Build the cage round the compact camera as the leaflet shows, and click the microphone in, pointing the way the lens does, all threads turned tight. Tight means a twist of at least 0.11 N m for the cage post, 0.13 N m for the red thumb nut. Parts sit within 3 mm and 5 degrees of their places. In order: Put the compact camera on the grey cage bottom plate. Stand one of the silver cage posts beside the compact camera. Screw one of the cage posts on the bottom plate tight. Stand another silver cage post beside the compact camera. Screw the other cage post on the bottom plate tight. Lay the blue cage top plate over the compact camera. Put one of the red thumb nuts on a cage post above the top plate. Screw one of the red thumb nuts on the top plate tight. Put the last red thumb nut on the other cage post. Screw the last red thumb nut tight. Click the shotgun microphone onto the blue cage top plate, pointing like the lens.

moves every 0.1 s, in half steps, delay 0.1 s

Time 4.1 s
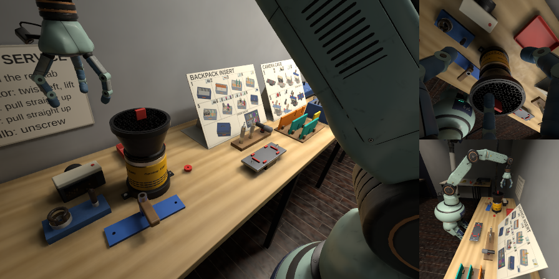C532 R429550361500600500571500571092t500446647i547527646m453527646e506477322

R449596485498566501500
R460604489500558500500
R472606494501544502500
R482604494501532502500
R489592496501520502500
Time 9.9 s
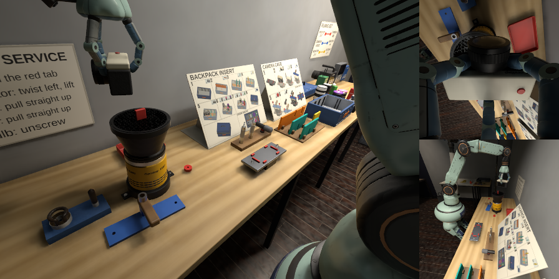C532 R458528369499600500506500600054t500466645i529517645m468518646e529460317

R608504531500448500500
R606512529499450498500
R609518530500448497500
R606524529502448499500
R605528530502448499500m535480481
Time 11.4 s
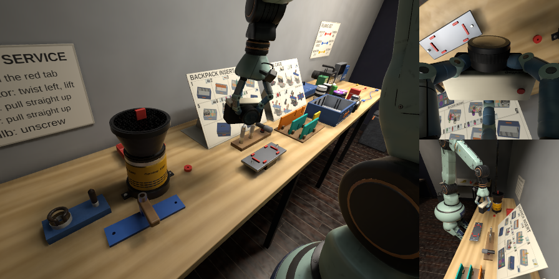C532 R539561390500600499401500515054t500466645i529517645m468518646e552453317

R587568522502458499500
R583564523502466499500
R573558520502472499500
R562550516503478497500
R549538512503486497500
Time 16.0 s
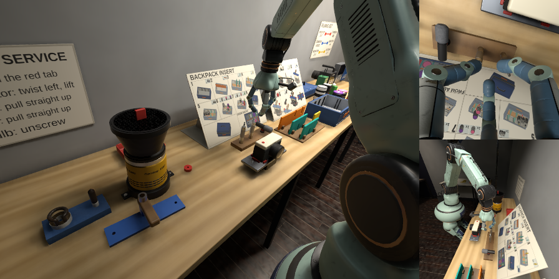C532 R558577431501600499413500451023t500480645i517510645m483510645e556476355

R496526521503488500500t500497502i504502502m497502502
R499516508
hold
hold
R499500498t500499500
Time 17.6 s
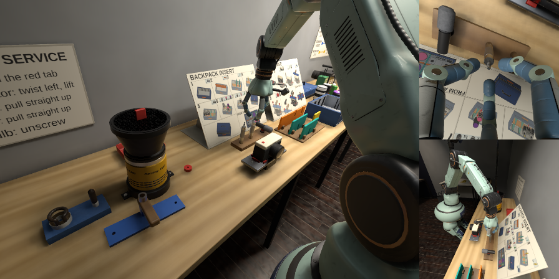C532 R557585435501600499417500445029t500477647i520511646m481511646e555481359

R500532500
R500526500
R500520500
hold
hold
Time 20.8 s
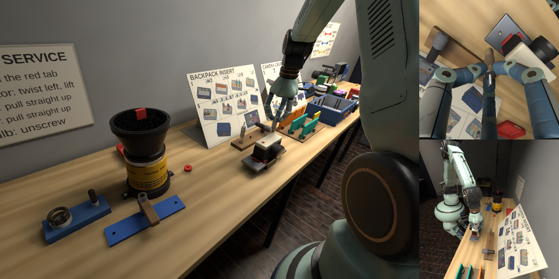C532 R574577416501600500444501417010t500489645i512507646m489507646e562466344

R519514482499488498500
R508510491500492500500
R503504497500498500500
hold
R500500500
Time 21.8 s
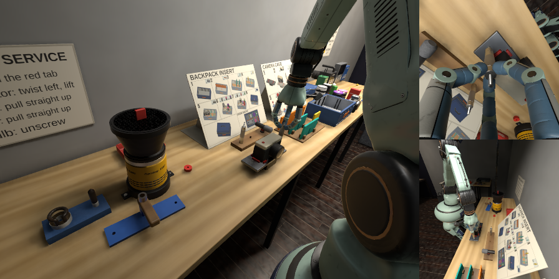C532 R578583412501600500451500413010t500489645i512507646m489507646e563466345

R500522500
R500518500
R500510500
hold
hold
Rt500525484i468484475m532483474
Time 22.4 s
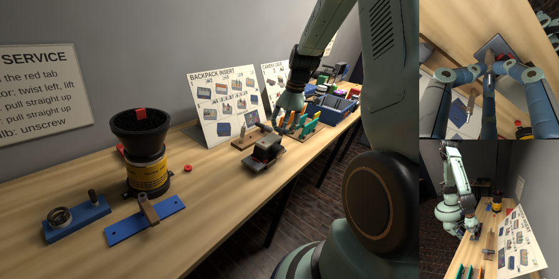C532 R578586412501600500451501413010t500488646i512506645m488506645e563468347

R500502497500508500500
R500502497500546500500
R500502497498588501500
R499502498498606501500
R499502498498610501500
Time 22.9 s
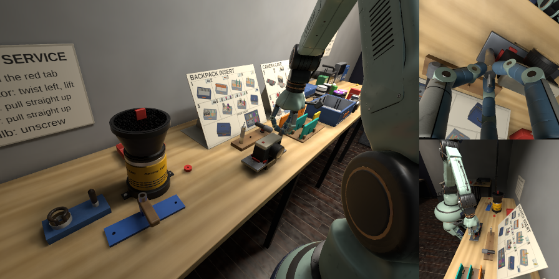C532 R578586412501600500413501450010t500488646i512507645m489506645e563468347

R499502498498612501500
R499502498498612501500
R499502498500612500500
R499502498500614500500
R497502500498612501500
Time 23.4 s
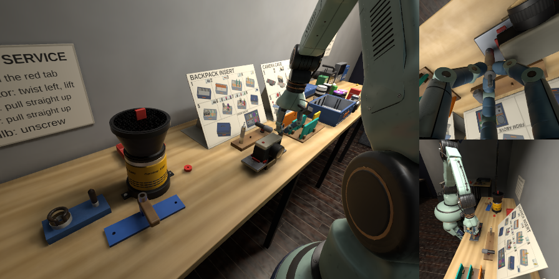C532 R578586412500600500413500549010t500488646i512507645m488506645e563468347

R498502501498612501500
R498502501498612501500
R498502501498614501500
R498502501498612501500
R498502501500612500500
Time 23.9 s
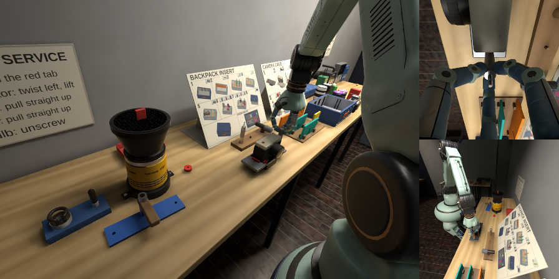C532 R578586412499600499499501600010t500488646i512507645m489506645e564468347

R500500503500612500500
R500500503500612500500
R501502502500612500500
R501500502500612500500
R501500502500612503500
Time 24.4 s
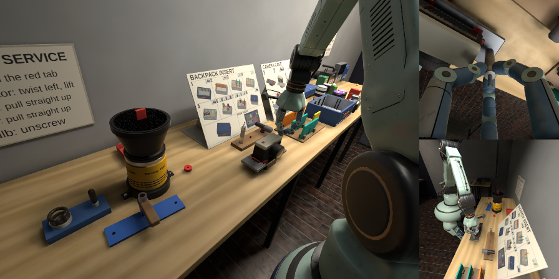C532 R578586412500600500585500552010t500488646i512507645m489506645e563468347

R501500502500612503500
R501500502500610500500
R501500502500610500500
R503500500500612500500
R503500500500610500500
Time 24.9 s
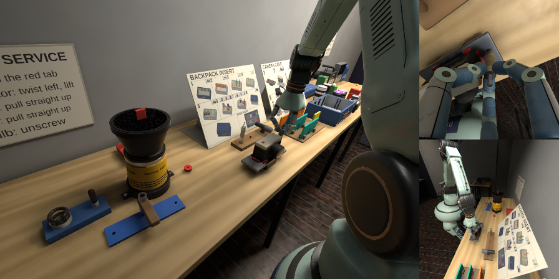C532 R578587412500600501588501453010t500488646i512507645m488506645e563468346

R503500500498612501500
R502500499498612501500
R502500499500612500500
R502500499500604500500
R502500499500566500500
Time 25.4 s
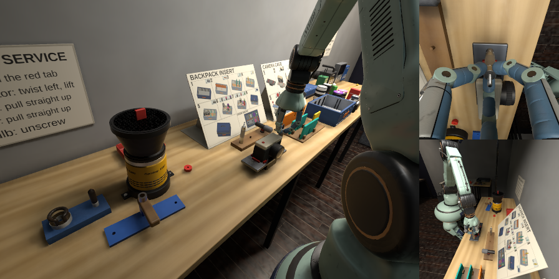C532 R578587412501600501505501400010t500488646i512507645m488506646e563468346

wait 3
Rt500513493i482491489m518491489
Rt500501500i499500500m501500500
Rt500498500i502501500m498501500
Rt500496500i503502500m497502500
Rt500494500i505503500m496503500
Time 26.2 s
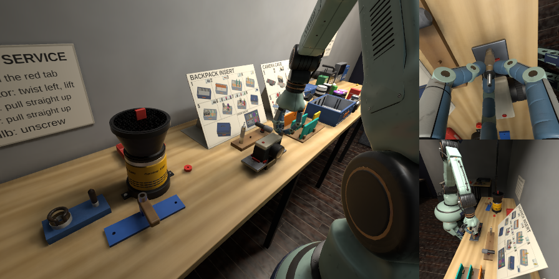C532 R578586412501600501495501400015t500485646i514508646m486507646e563468346

Rt500493500i505503500m495503500
Rt500495500i503502500m497502500
Rt500498500
R500500500500476500500i500500501
R500500500500432500500
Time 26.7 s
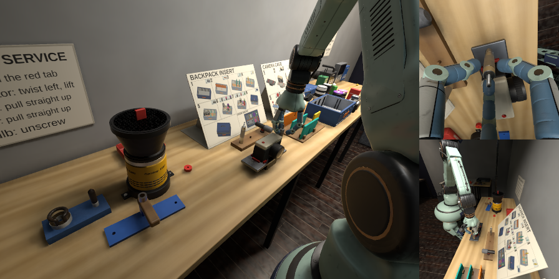C532 R578587412501600501502501400026t500479646i518510646m482510646e563468346

R500500500500400500500
R500500500500390500500
R500500500500388500500
R500500500502388499500
R500500500502388499500
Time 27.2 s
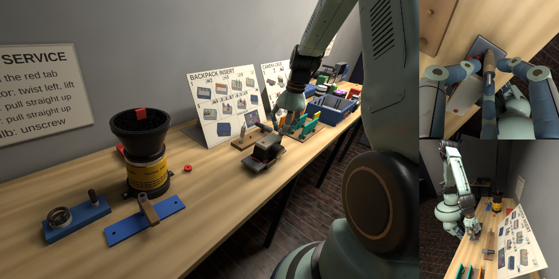C532 R578587412500600501585500448026t500479646i518510647m482510646e563468346

R500500500500388500500
R500500500500388500500
R500500500500390500500
R500500500500390500500
R500500500500388500500
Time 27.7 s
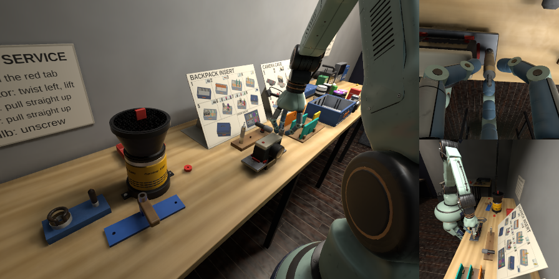C532 R578587412499600500588501548026t500479646i518510647m482510646e564468347

R500500500502388499500
R500500500503388500500
R500500500500388500500
R501500502500388500500
R501500502500390500500
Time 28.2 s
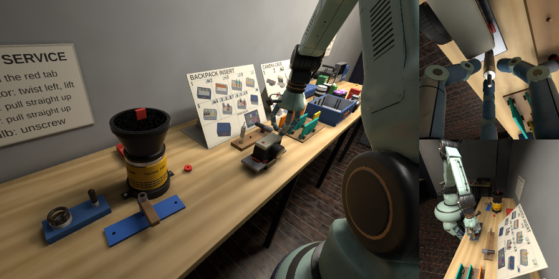C532 R578587412499600500502500600026t500479646i518510647m482510646e564468347

R500500500500390500500
R499500498502388499500
R500500500502388499500
R500500500500388500500
R500500500500388500500
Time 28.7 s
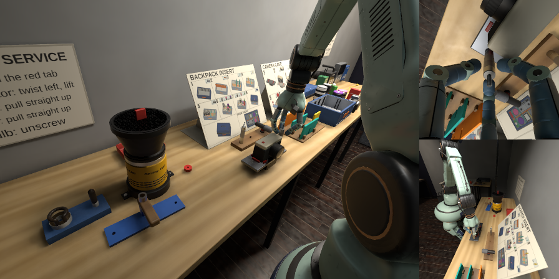C532 R578587412500600499415500553026t500479646i518510647m482510646e564468347

R500500500502388499500
R500500500502388499500
R500500500500386500500
R500500500500388500500
R500500500502390499500
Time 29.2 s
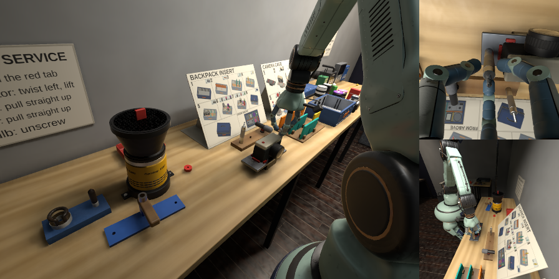C532 R578587412500600499412500452026t500479646i518510647m482510646e563468347

R500500500502388499500
R500500500500412500500
R500500500500458500500
hold
hold
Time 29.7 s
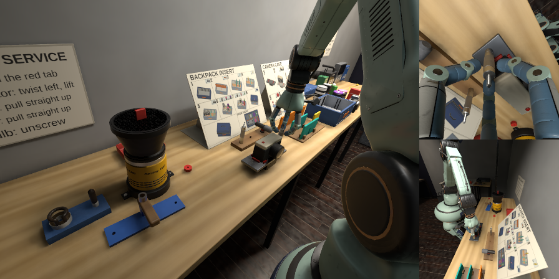C532 R578587412501600500455500411026t500479646i518510647m482510646e563468347

R500500500500500500500t500504501i495497500m503498501
hold
Rt500505500i495497500m504498500
Rt500506500i495497500m505497500
Rt500506500i495497500m505497500
Rt500503500i499500500m505497500
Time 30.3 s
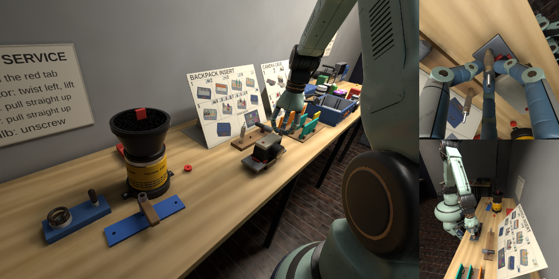C532 R578587412501600500455500411015t500485647i513507647m486508647e563468347

Rt500510494i486492491m513493492
Rt500520487i474485480m525486481
R500502500500508500500t500522486i472484478m527485479
R500500500500546500500t500519489i475486482m524487483
R500498500500588500500
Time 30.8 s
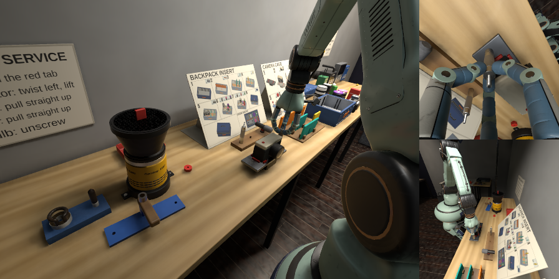C532 R578587412501600500449500414010t500487646i511506646m488507646e563468347

R500498500500606500500t500520488i474485480m525486481
R500498500500612500500t500522486i471484477m528484478
R500498500498614501500t500525484i468482474m531483475
R500498500498612501500t500526483i467482472m532482473
R500498500500612500500
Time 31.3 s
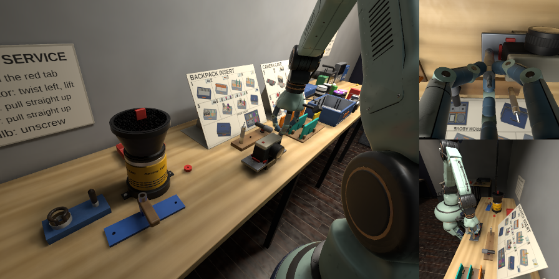C532 R578587412500600499400500496010t500488646i511506646m488507646e563468347

R500498500500612500500
R500498500500612500500
R500498500498612501500
R500498500498612501500
R500498500500612500500
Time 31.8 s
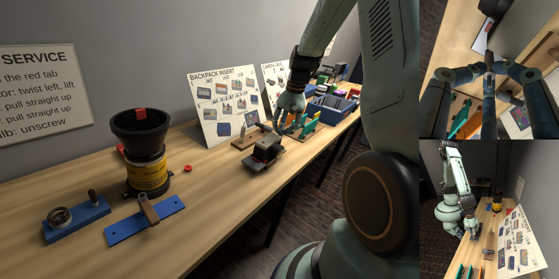C532 R578587412499600499447501585010t500488646i511506646m488507646e564468347

R500498500500612500500
R501498502500612500500
R501498502498614501500
R500496500498612501500
R500496500500610500500
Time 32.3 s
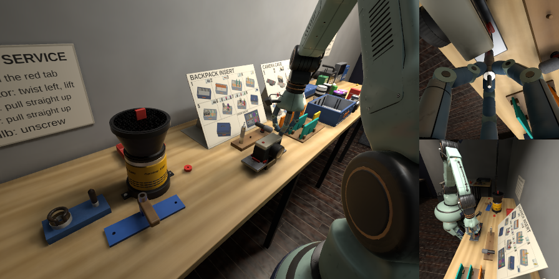C532 R578587412499600500547501588010t500488646i511506646m488507646e564468347

R500498500500610500500
R502496499500610500500
R502496499500614500500
R500496500500614500500
R502496499500612500500
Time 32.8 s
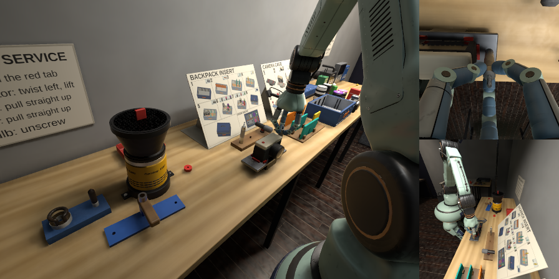C532 R578587412500600501600500504010t500488646i511506646m488507646e563468347

R502496499498612501500
R502496499498612501500
R502496499500610500500
R500496500500612500500
R500496500500612500500
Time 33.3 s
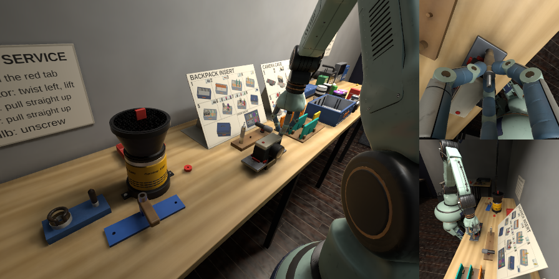C532 R578587412500600501553500415010t500488646i511506646m488507646e563468347

R500496500500604500500
R499496498500566500500
hold
Rt500523485i469484475m530483475
Rt500518490i474488483m524487483
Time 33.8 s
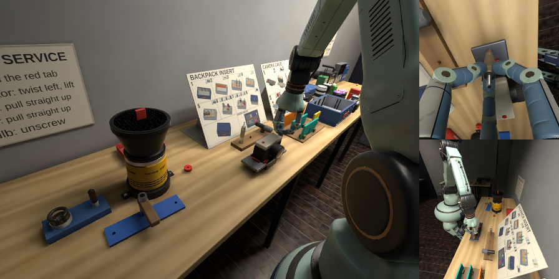C532 R578587412501600500495501400010t500487646i511506646m488507646e563468347

hold
Ri474488482
Rt500510495i486493492m513493492
Rt500500499i499500500m501500500
Rt500498500i502501500m498501500
Rt500496500i503502500m497502500
Rt500494500i505503499m495503499
Rt500494500i505504499
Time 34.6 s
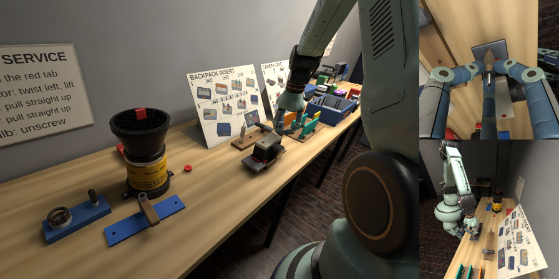C532 R578587412501600501496501400017t500484646i515508647m486508647e563468346

Rt500497500i503502500m497502500
Rt500499500
R500500500500476500500
R500500500500432500500
R502500499500400500500
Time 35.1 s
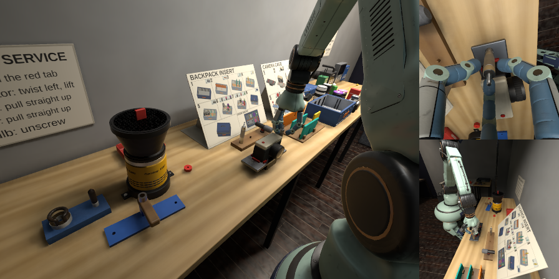C532 R578587412501600501510501400026t500479646i518510647m482510646e563468346

R502500499500390500500
R500500500500388500500
R501500502502390499500
R501500502502388499500
R500500500500388500500
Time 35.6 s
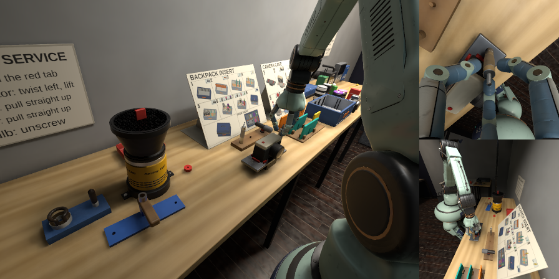C532 R578587412500600501590500457026t500479646i518510647m482511646e563468346

R500500500500388500500
R500500500500388500500
R500500500500388500500
R500500500500388500500
R500500500500388500500
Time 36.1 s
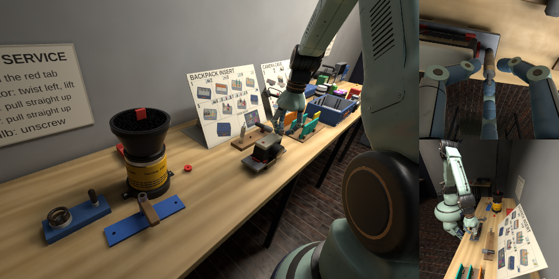C532 R578587412500600500582500557026t500479646i518510647m482511646e564468347

R500500500500388500500
R500500500501390502500
R500500500501388502500
R500500500502388499500
R500500500502388499500
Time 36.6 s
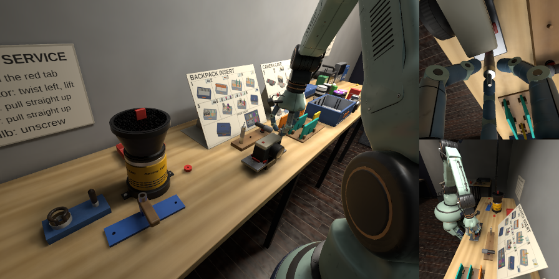C532 R578587412499600500492500600026t500479646i518510647m482511646e564468347

R500500500500388500500
R500500500500388500500
R500500500502388499500
R500500500502390499500
R500500500502388499500
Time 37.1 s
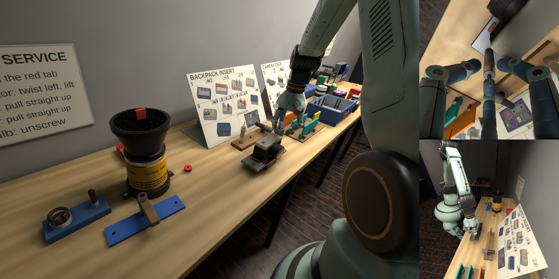C532 R578587412500600499410500543026t500479646i518510647m482511646e564468347

R498500501500388500500
R498500501500388500500
R500500500502388499500
R502500499502388499500
R500500500502388499500
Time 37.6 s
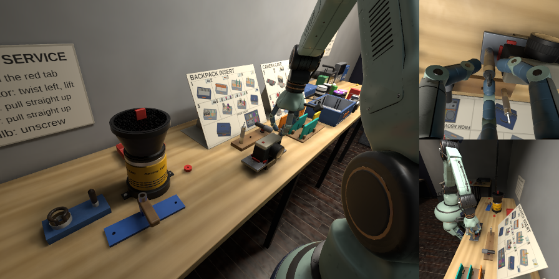C532 R578587412501600500417500444026t500479646i518510647m482511646e563468347

R500500500500412500500
R500500500500458500500
hold
hold
Rt500505500i495498500m504498500
